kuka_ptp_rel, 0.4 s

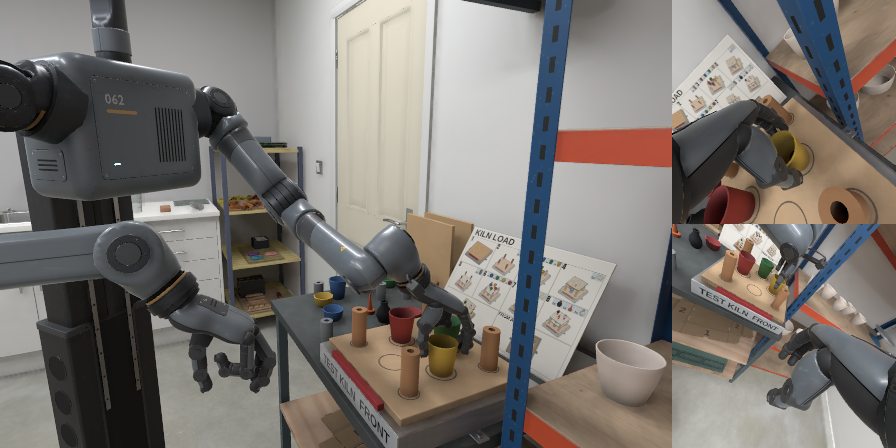R joints -2 54 -33 129 30 -55 18, 445 -170 175, 0 0 -100, 83 56 0, 50, tips 17 13 124, 27 80 125, 6 80 125, -13 40 67. L joints 39 12 -42 58 -2 -74 85, 682 145 118, 0 -1 -100, -76 -65 1, 63, tips 17 -7 124, 27 -86 125, 6 -87 125, -13 -40 63. Torso joints 881. Base. Camera 783 -541 498, -42 88 -21, 90 43 0

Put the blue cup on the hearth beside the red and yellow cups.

R: PTP_REL {A1 -0.03, A2 0.01, A3 0.01, A4 0.10, A5 -0.06, A6 -0.07, A7 0.06}
R: GRIP(49.7)
L: PTP_REL {A1 -3.40, A2 3.38, A3 2.11, A4 12.40, A5 -0.54, A6 -10.08, A7 1.08}
L: GRIP(67.7)
L: SET_thumb({thumb_x -0.1, thumb_y 1.8, thumb_z 0.0})
L: SET_index({index_x -0.2, index_y -2.8, index_z 0.0})
L: SET_middle({middle_x 0.0, middle_y -2.7, middle_z 0.0})
L: SET_ring({ring_x 0.1, ring_y -0.4, ring_z 1.0})
